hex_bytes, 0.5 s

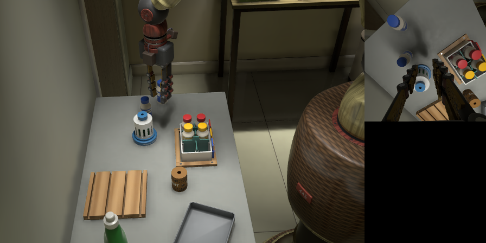R -86 772 1010, 0 100 -1, 85 -1 -53, 34. Base. Camera 914, -1 66 75, 100 2 0

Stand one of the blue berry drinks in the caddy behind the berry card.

84950A89480381271BAE5800800800
